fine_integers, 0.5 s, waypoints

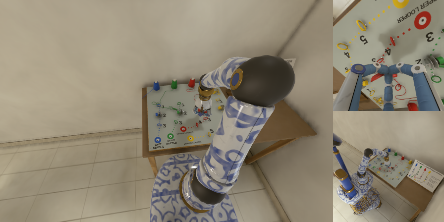R 441 -126 862, 2 -13 -99, 84 53 -6, 0, tips 0 -8 133, 7 4 133, -7 4 133. Base. Head -6 51. Camera 15 143 1456, 62 -7 -78, -11 -99 0
44096,-12571,86205,14698,26829,-1648,0,0,-803,13286,661,384,13252,-700,415,13300,0,0,0,-1133,8974

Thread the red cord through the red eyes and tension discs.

47682,-16408,89983,16928,25210,-1084,0,0,-402,13086,351,200,13051,-308,116,13023,11,3,0,-1115,8973
